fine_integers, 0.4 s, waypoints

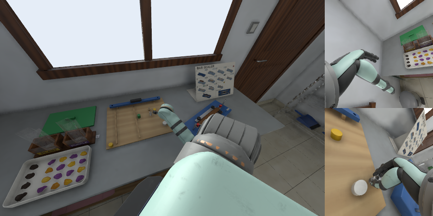R 303 -493 837, 0 0 -100, 9 -100 0, 11, tips 13 25 104, 20 48 106, 5 49 105. L 387 328 1344, 0 0 -100, -100 0 0, 81, tips 13 10 103, 18 -89 104, 3 -90 105. Base. Head -52 44. Camera 70 -64 1450, 41 -57 -72, -79 -62 4
30347,-49323,83711,-31366,-1337,-12,1081,1261,2503,10443,2024,4809,10555,531,4879,10501,38669,32817,134395,22207,-22217,23,8060,1270,1036,10330,1783,-8907,10425,344,-8956,10524,0,0,0,-9060,7674

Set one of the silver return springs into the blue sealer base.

29466,-50680,86772,-31369,-1207,-6,0,1322,3164,10279,1943,4455,10446,522,4735,10436,38666,32807,134399,22205,-22216,24,8060,1270,1036,10330,1783,-8907,10425,344,-8956,10524,2,4,1,-9058,7674
